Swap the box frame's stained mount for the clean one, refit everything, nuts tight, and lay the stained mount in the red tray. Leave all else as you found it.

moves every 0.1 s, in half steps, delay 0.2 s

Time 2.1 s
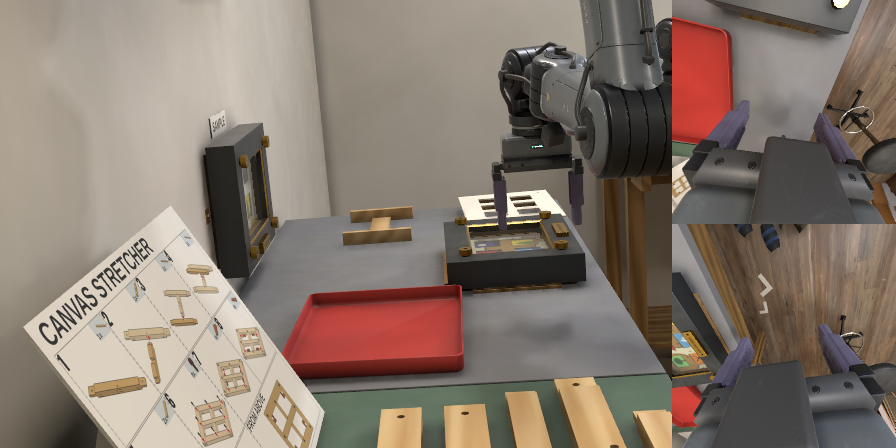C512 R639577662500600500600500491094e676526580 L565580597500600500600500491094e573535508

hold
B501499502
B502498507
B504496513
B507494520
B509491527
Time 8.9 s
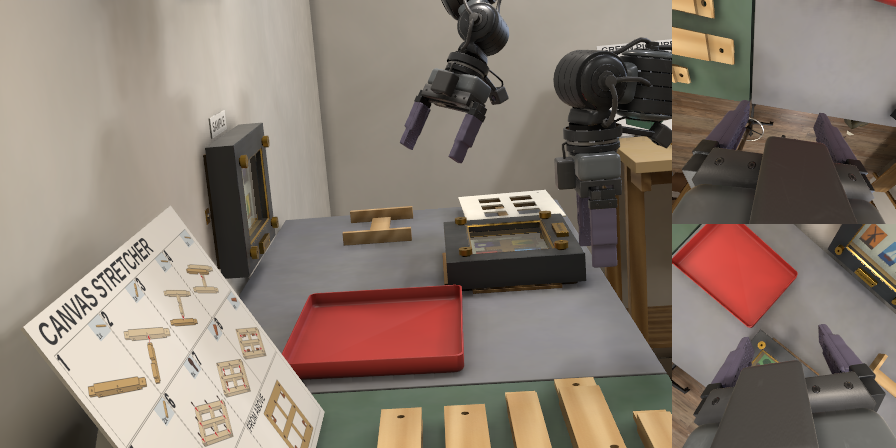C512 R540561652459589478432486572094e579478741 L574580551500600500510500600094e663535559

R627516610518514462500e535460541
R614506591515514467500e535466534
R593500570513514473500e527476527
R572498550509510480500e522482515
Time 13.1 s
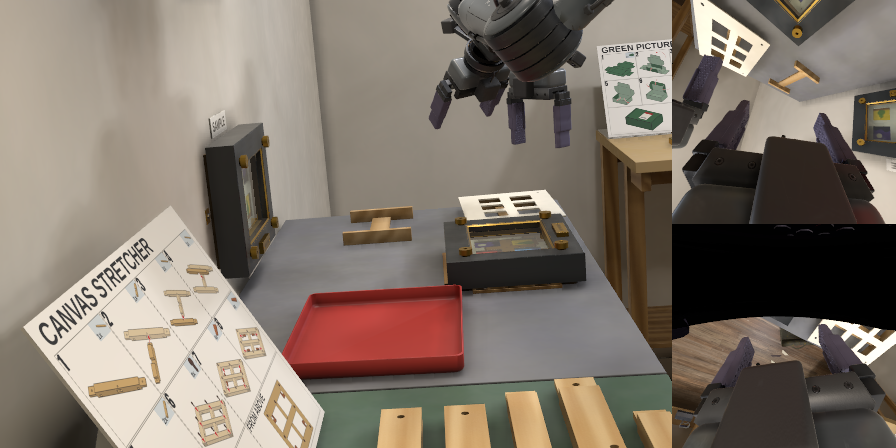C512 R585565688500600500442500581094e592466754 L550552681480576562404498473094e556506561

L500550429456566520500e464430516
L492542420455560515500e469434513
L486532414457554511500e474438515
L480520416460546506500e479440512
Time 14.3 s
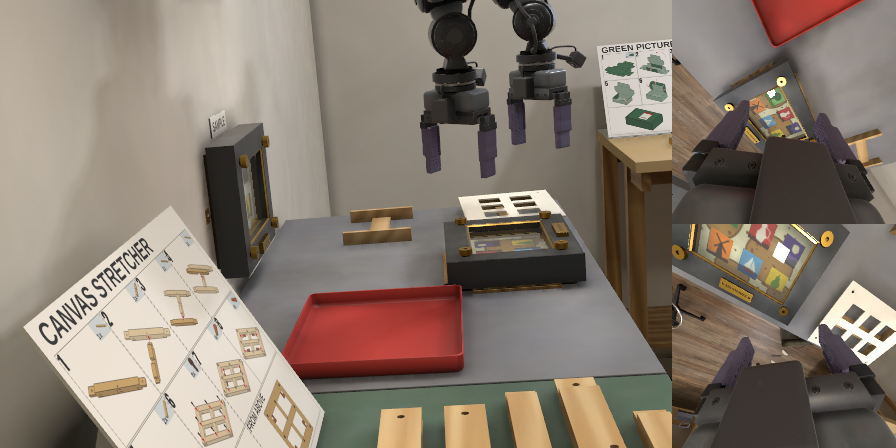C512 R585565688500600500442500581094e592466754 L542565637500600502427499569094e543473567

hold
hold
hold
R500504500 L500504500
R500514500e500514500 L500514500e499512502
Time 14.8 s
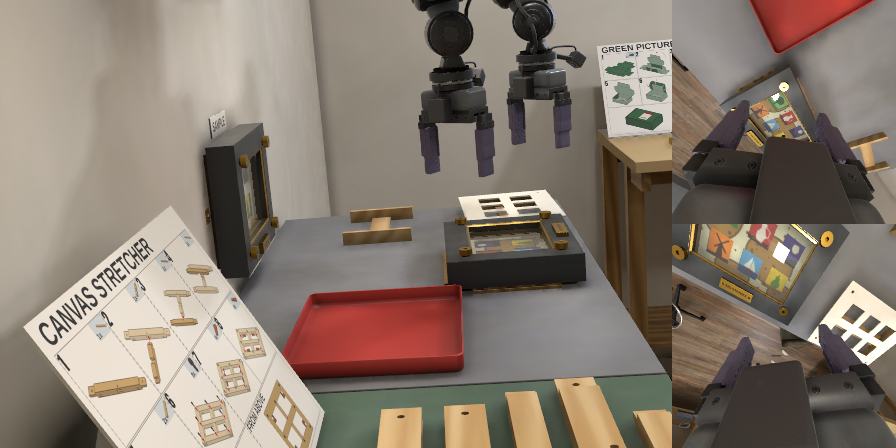C512 R585565688500600500442500581094e592466754 L542565636500600500428500569094e543472567

R500530500e500532500 L500530500e499530502
R500544500e500544500 L502544501e499544502
R500550500e500548500 L502550501e501548503
R500548500e500546500 L500548500e501546503
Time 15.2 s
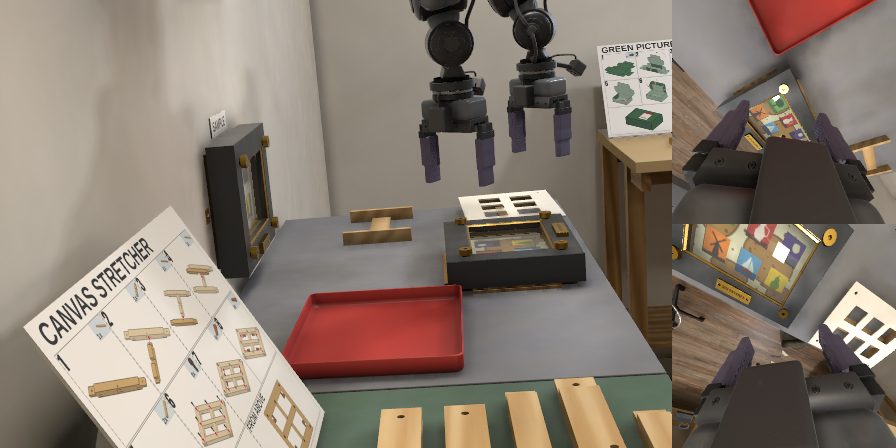C512 R584572688500600500442500581094e592472754 L542572636500600500428500569094e543478567

R500542500e500540500 L498542499e500540500
R500528500e501532503 L500528500e498532499
L500510500
hold
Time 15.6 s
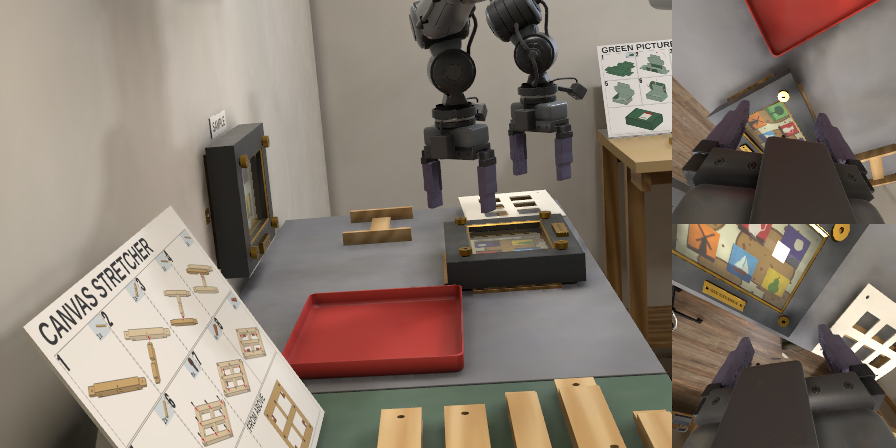C512 R584581688500600500442500581094e592481754 L542581636500600500428500569094e543487567

hold
hold
R502502501
R500506500500502500460 L500506500499500502460
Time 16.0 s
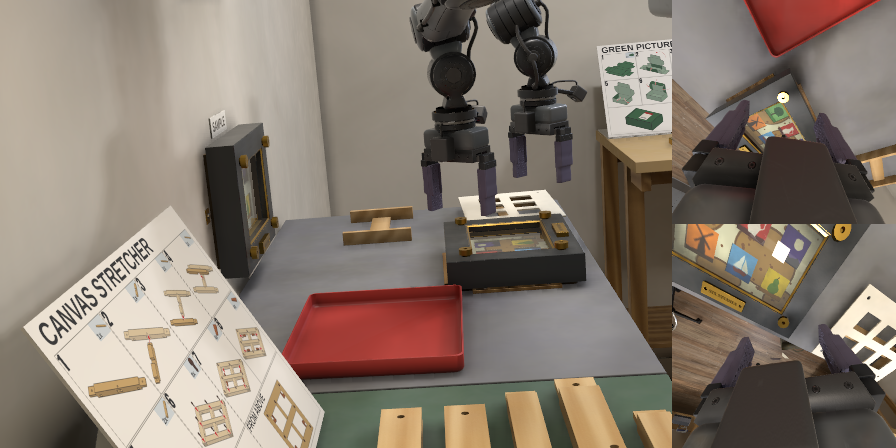C512 R584581688500600500442500581094e592481754 L542581636500600500428500569094e543487567

R500518500501508498460 L500520500499502502460e500498506
R502532501501516498460 L502532501500504500460e500496513
R502538501500518500460 L500538500500504500500e501502509
R502536501500516500461 L500534500500504500460
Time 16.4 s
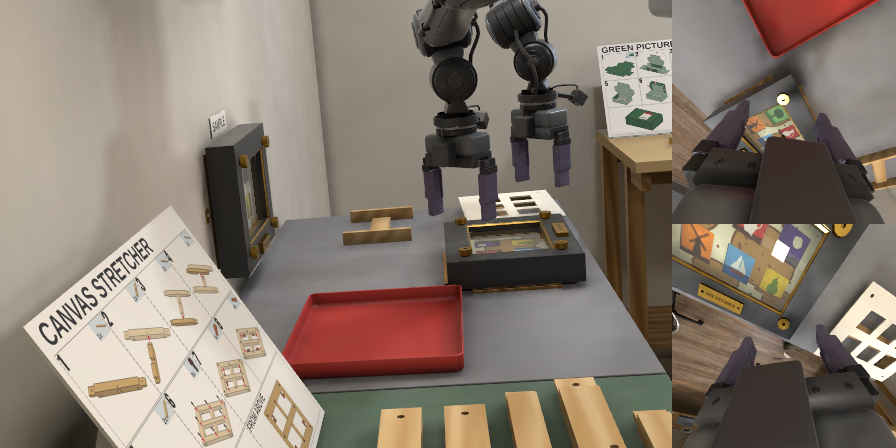C512 R585585688500600500447500585073e591483754 L542585636500600500429500570090e543487569

R502520501500510500500 L501520498500502500460
R500506500 L500506500500500500473
hold
L500500500
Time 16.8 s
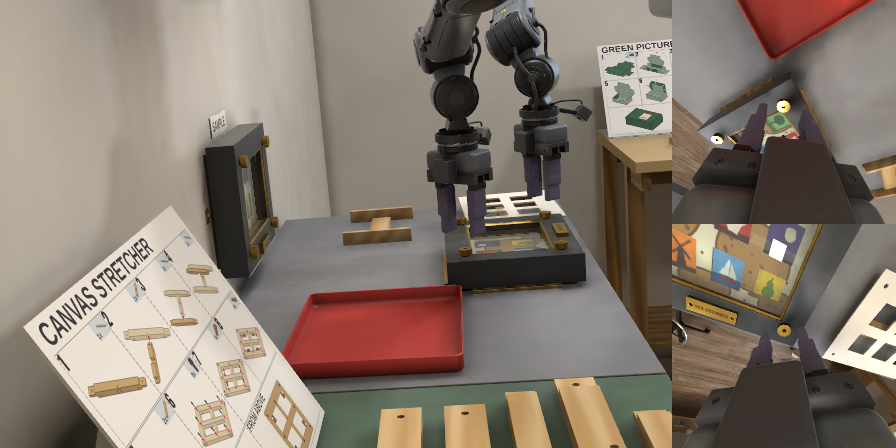C512 R585589688500600500454500589034e591486753 L542589636500600500430500571034e543489570

hold
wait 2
R500506500500512500500 L500506500500510500500
R500514500500528500500 L502514501500520500500
R502520501500540500500 L502520501500532500500
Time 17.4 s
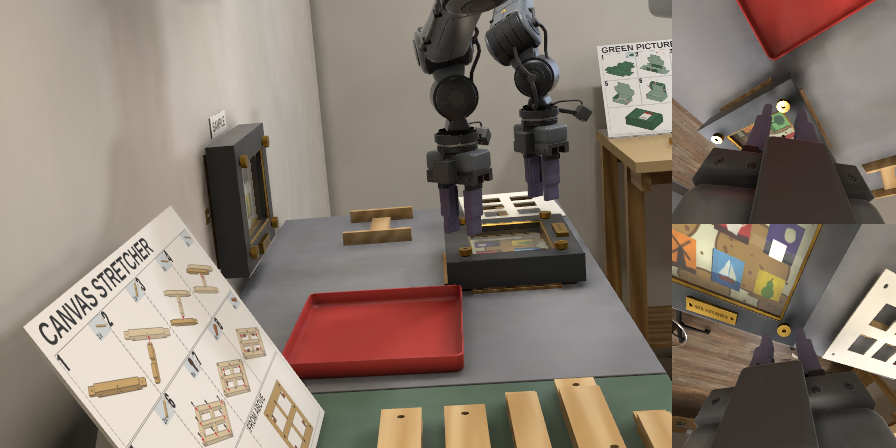C512 R585590688500600500457500590034e592487753 L542590636500600500432500573034e543489570

R504524501500548500500 L502524501500538500500
R502522501500540500500 L502522501500530500500
R500518500500524500500 L502520501500518500500
R500520500500510500500 L500520500500508500500
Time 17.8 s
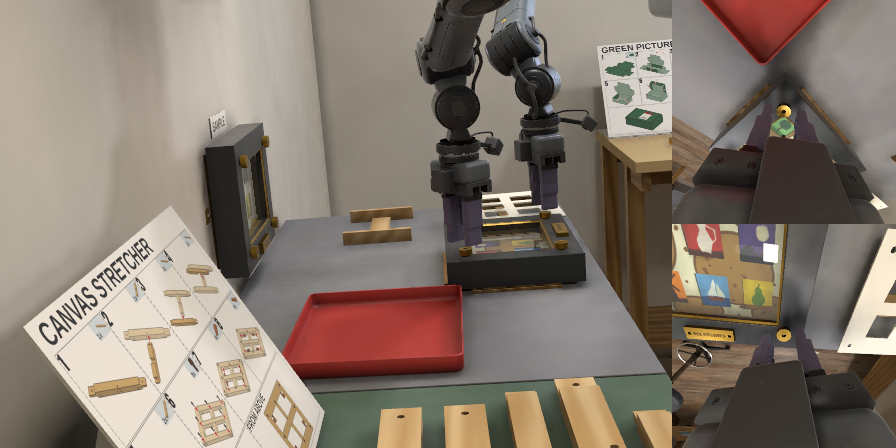C512 R585595688501600500487500599034e592490753 L542594636500600500451500587034e544489572

R502522501500502500466e498506499 L499520502500502500466
R500514500 L500514500
hold
hold
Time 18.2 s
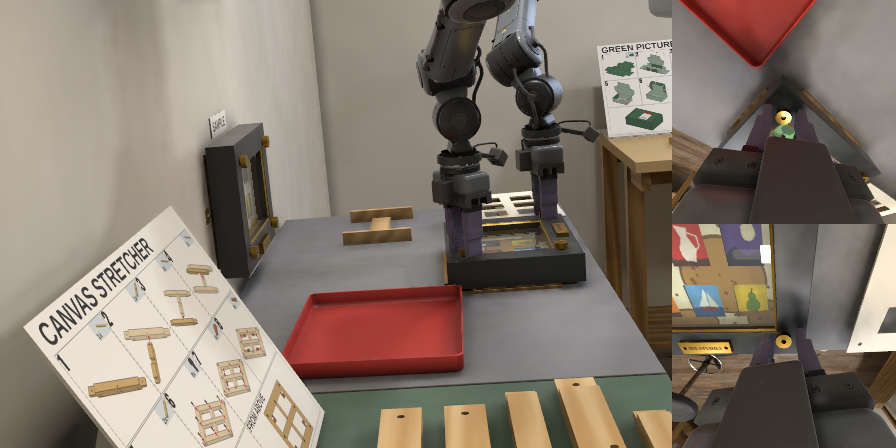C512 R585598688501600500491500600034e592492752 L542598636500600500455500589034e544491573

hold
hold
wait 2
R502500501500452500500 L500500500500452500500
R502500501498404499500e494490498 L500498500502404501500
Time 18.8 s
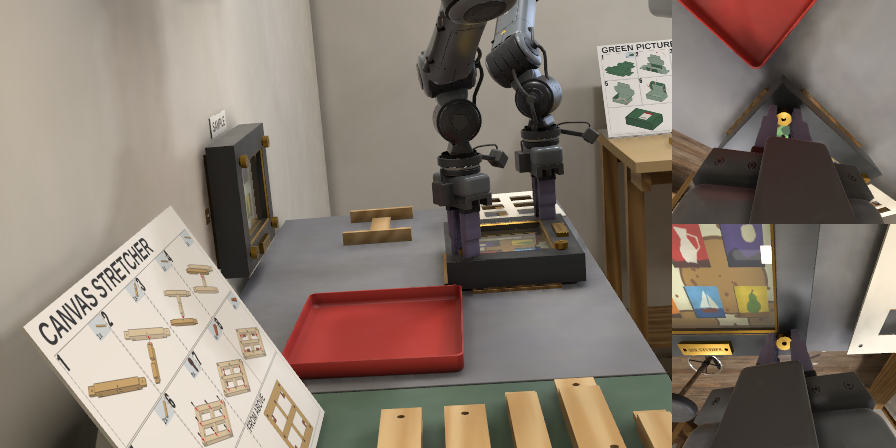C512 R585598688500600500491500600020e592492752 L542598636500600500455500589021e544492573

R502498501500386500500 L500498500502386501500
R500498500500384500500 L498498499500384500500
R500498500500384500500e502502501 L498498499500384500500
R500498500500384500500 L498498499500384500500e504514493
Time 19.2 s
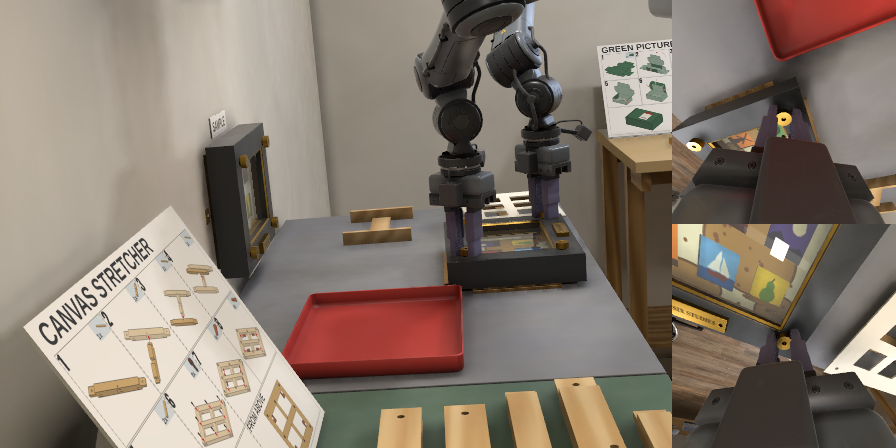C512 R585598688500600500430500572020e590490752 L542598636500600500409500540021e546499570

R500498500500384500500 L498498499502384501500
R500498500500384500500e502498501 L498498499502386501500e499500497
R500498500500386500500 L500498500500386500500e499496504
R500498500500384500500 L500498500500384500500e499498502
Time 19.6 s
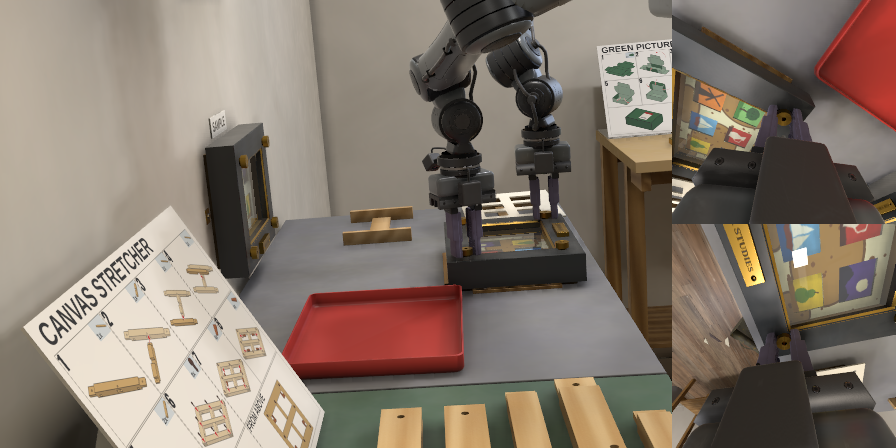C512 R585598688500600500402500481020e591490752 L542598636500600500416500446021e547502569

R500498500500384500500e500496500 L500498500500384500500e497496501
R500498500500386500500e511508506 L500498500500386500500e499498502
R500498500500386500500 L500498500500386500500e500500500
R500498500500384500500 L499498502500384500500e499498502
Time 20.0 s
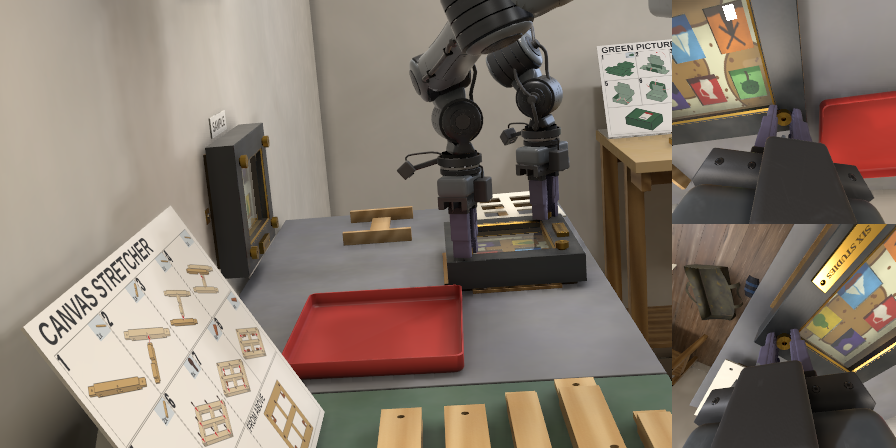C512 R585598688500600500442500418020e591490752 L542598636500600500477500403021e547501569

R500498500500384500500e500496500 L499498502500384500500e501502498
R500498500500384500500e507506504 L499498502500384500500e500498500
R500498500500384500500 L499498502502384501500e498494499
R500498500500384500500 L499498502502384501500e498498499
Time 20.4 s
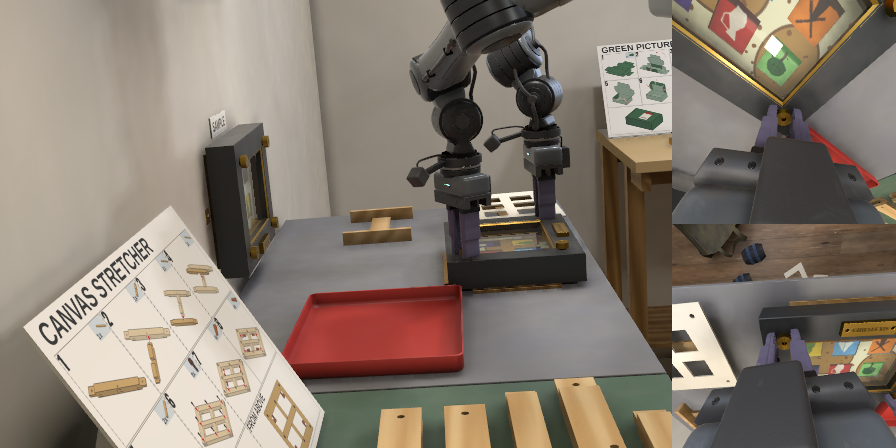C512 R585598688500600500525500403020e591490752 L542598636500600500560500420021e547501569

R500498500500384500500e504502501 L499498502502384501500e498498499
R500498500500384500500 L499498502502384501500e501504498
R499498502500386500500 L499498502502386501500e501500498
R499498502500386500500e502500501 L499498502502386501500e501500498
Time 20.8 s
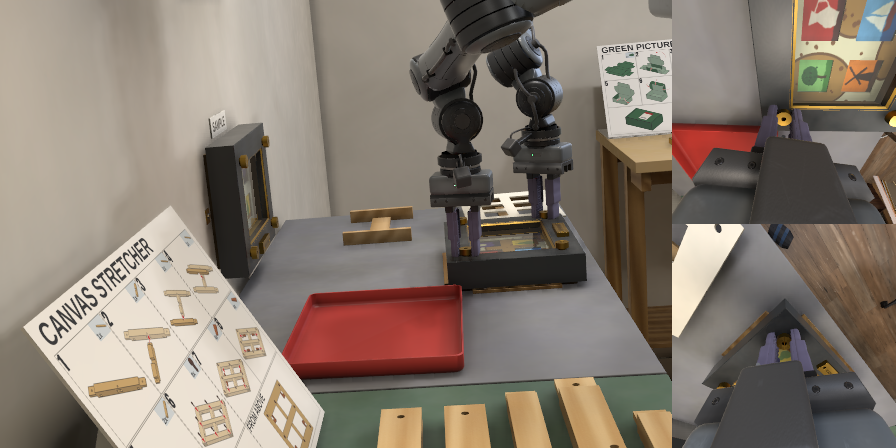C512 R585598688500600500591500458020e591490752 L542598636500600500600500495021e547501569

R499498502500384500500e509508505 L499498502500384500500e501500498
R499498502500392500510 L497498501500392500510
R499498502500432500509 L497498501500434500508
L498498499500476500500
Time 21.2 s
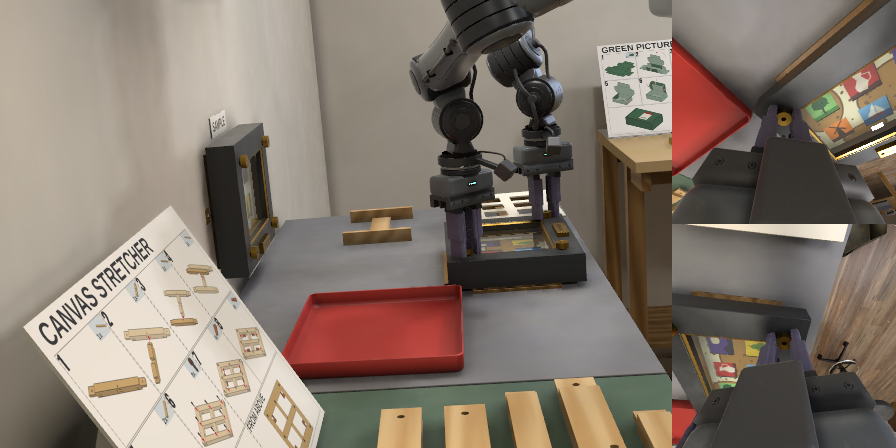C512 R585598688500600500591500542020e591490752 L542598636500600500569500573021e547503569

hold
hold
hold
hold
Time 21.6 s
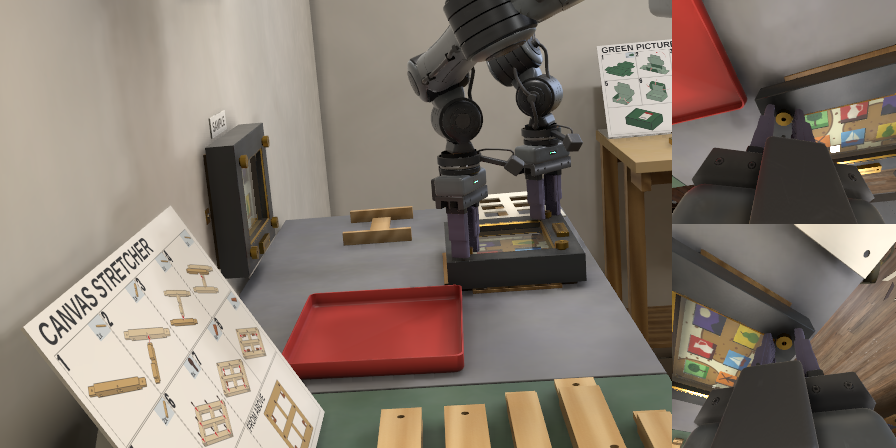C512 R585598688500600500581500559029e591490752 L542598636500600500553500585029e547503568

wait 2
R500500500500548500500 L502500501500548500500e494482505
R500500500500596500500 L502500501500598500500
R500500500500614500500 L499500502500614500500
R501500498500616500500 L500500500500614500500e490464512
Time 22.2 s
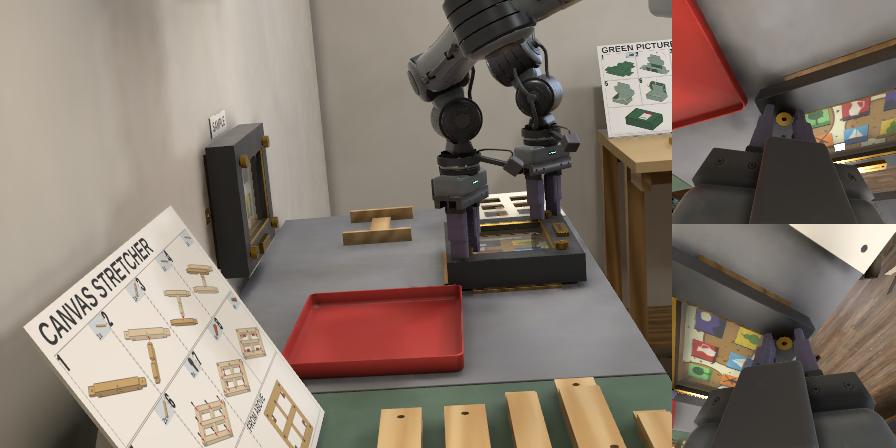C512 R585598688500600500593500537029e592491753 L542598636500600500572500569029e546500569

R500500500500614500500 L500500500500616500500
R498500499500614500500e506506502 L500500500500616500500
R500500500500616500500 L500500500500614500500
R500500500500616500500 L500498500500614500500e495460517
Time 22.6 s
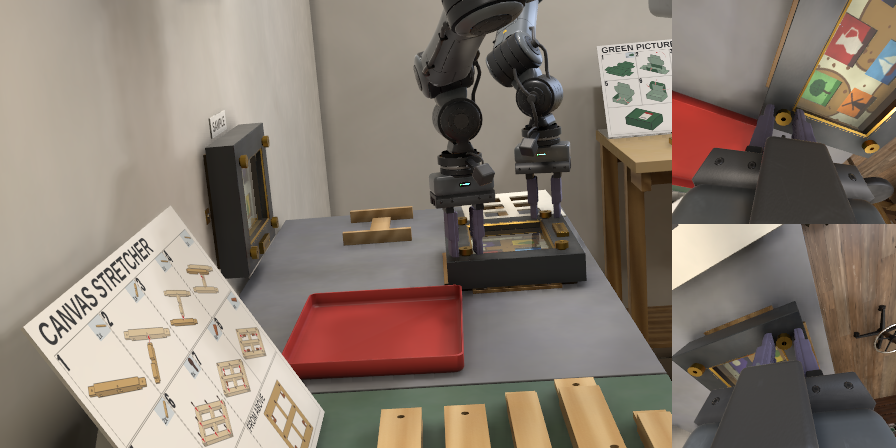C512 R585598688500600500588500453029e594493753 L542598636500600500599500488029e544493572

R502500501501616498500 L500500500500616500500
R500498500500616500500 L500500500500616500500
R498500499500616500500e506504502 L500500500500616500500
R500500500500614500500 L500500500500614500500e500476519
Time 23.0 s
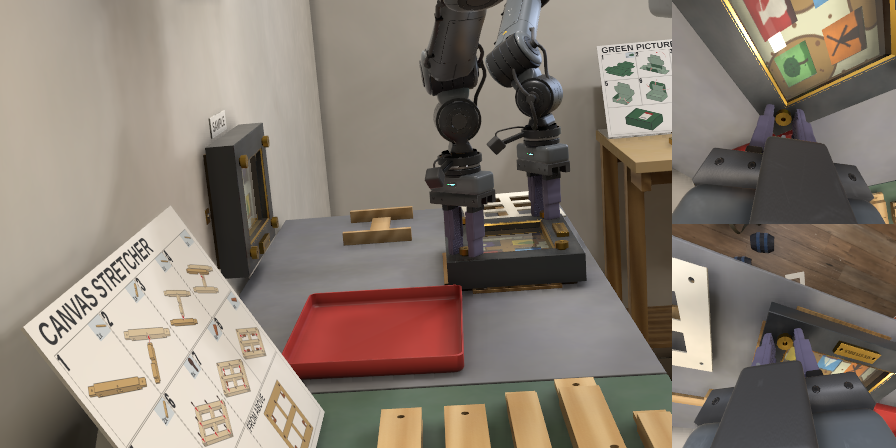C512 R585598688501600500519500402029e596496754 L542598636500600500555500416029e544485577

R498500499502614501500 L500498500500614500500
R502500501501616498500 L501500498500616500500
R500500500500616500500 L500500500500616500500e502482513
R499500502500614500500 L499500502500614500500e501498498
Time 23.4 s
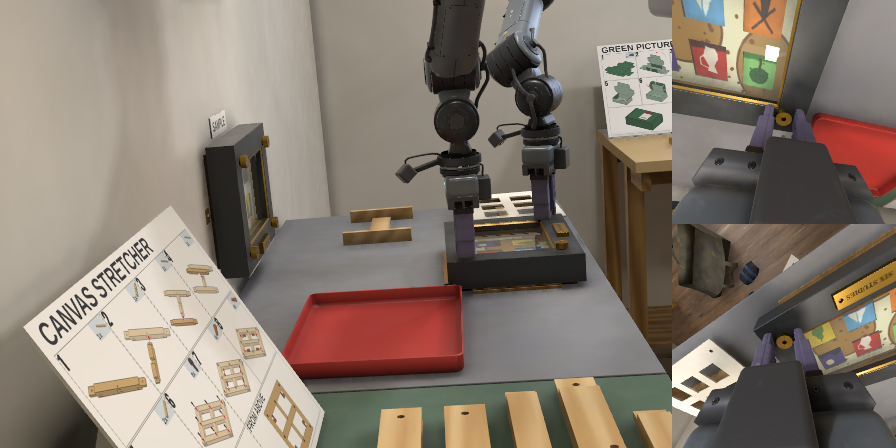C512 R585598688500600500437500422029e598497754 L542598636500600500471500404029e544478581

R501500498500614500500 L500500500500614500500e500502494
R501500498500616500500 L500500500500616500500e499506496
R500500500500616500500 L500500500500616500500e500500500
R500500500501616498500 L500500500500614500500e500498500
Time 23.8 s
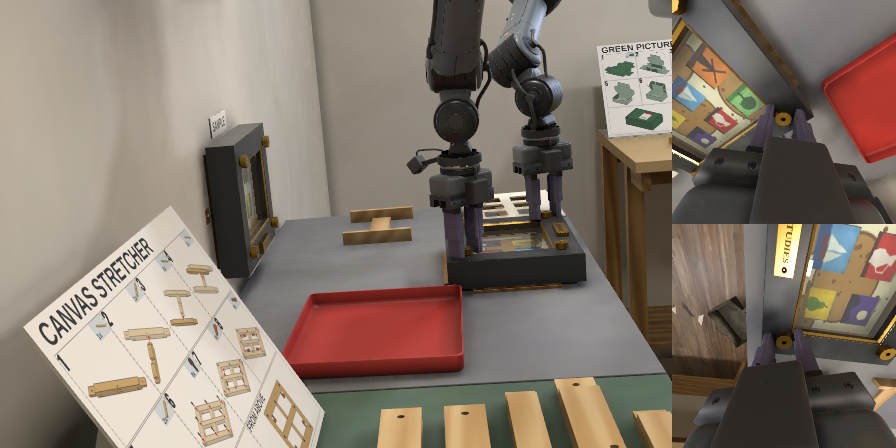C512 R585598688500600500400500498029e600499755 L542598636500600500408500461029e544479581

R500500500501614498500 L500500500500614500500e499502502
R500500500500614500500 L500500500500616500500e500500500
R500500500500616500500 L500500500500616500500e501490509
R500500500500608500471 L500500500500608500471
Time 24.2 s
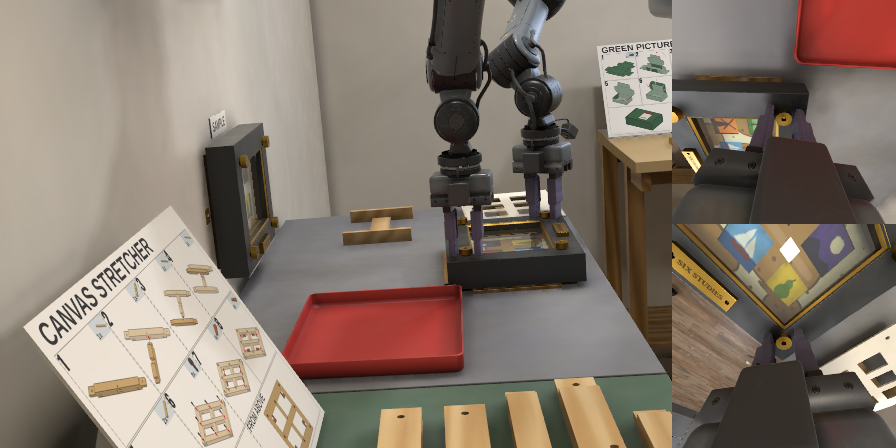C512 R585598688500600500443501582029e601500755 L542598636500600500416500555029e544478581

R500500500502566501500 L500498500500566500500
R500500500500524500500 L498498499500524500500
hold
hold
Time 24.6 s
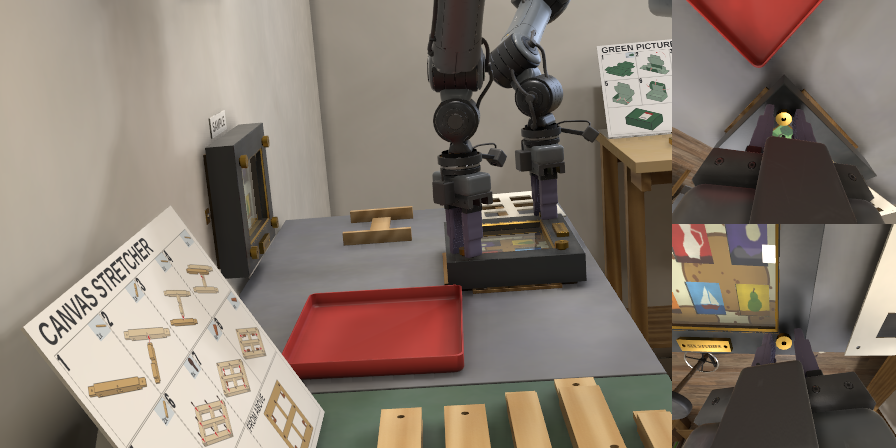C512 R585598688500600500491500600029e602502755 L542598636500600500455500589021e545475584

hold
hold
hold
R500500500500452500500 L500500500500450500500e494536473
R500500500500402500500e490490499 L500500500500402500500
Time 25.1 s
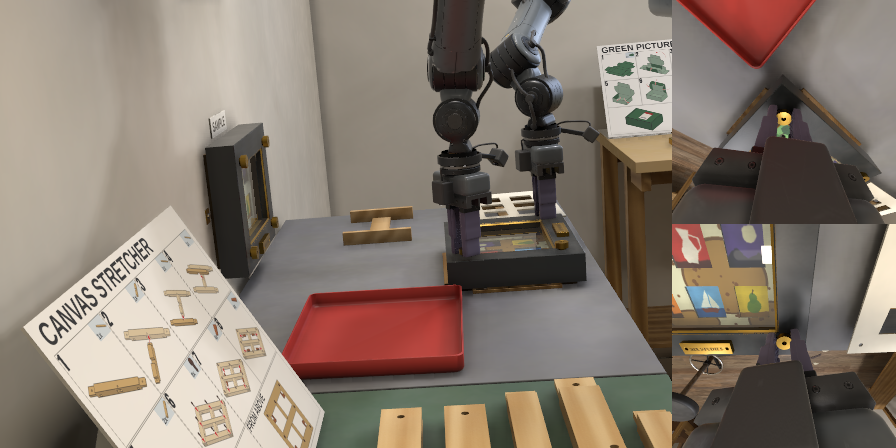C512 R585598688500600500491500600020e602502755 L542598636500600500455500589021e545475584

R500500500500386500500 L500500500500386500500
R500500500500386500500 L500500500500384500500
R499500502500384500500 L500500500502384501500
R499500502500384500500e492490499 L500500500502386501500
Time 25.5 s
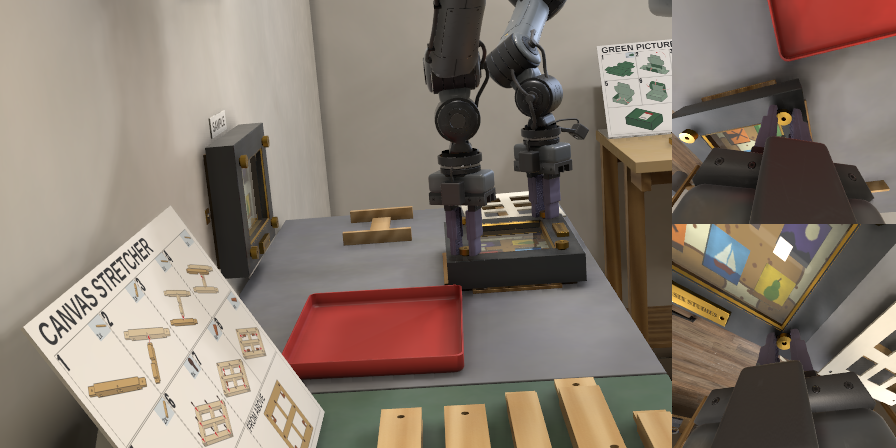C512 R585598688501600500416501555020e600500755 L542598636500600500402500519021e544485577

R499500502500384500500 L497500501500386500500
R499500502500384500500 L497500501500384500500
R499500502500384500500e492490499 L497500501500384500500e505530485
R499500502500386500500 L497500501502386501500
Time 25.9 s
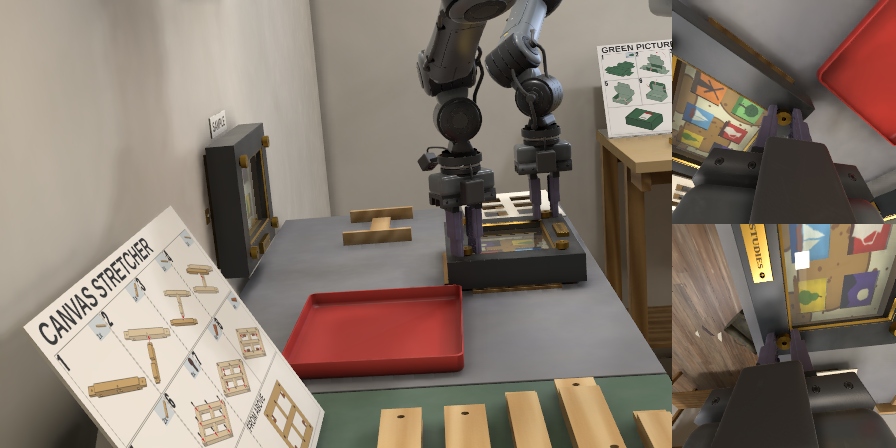C512 R585598688500600500402500481020e599499754 L542598636500600500416500446021e545493572

R499500502500386500500 L497500501502386501500
R499500502500384500500 L497500501500384500500
R500500500500384500500e490488499 L497500501500384500500e507522492
R500500500500384500500 L497500501502384501500e501504498
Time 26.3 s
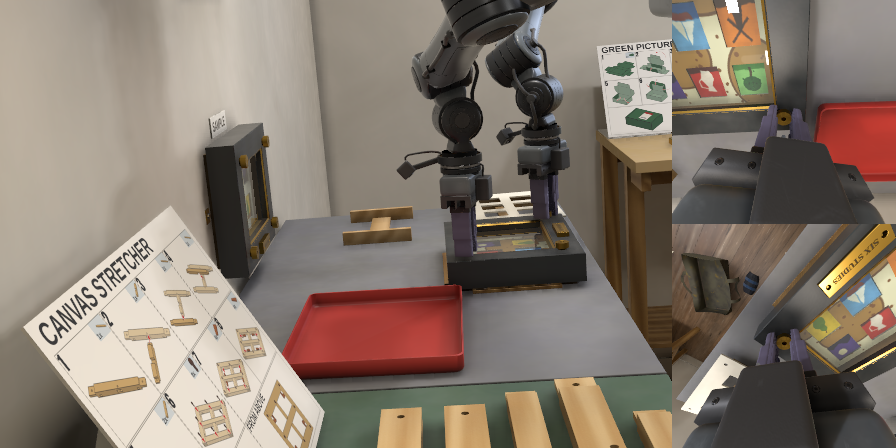C512 R585598688500600500451500413020e597497754 L542598636500600500488500401021e546500569

R500500500500384500500 L497500501502386501500e498496499
R500500500500386500500 L497500501500386500500e497494501
R500500500500384500500 L497500501500384500500e500498500
R500500500500384500500 L497500501500384500500e501502498
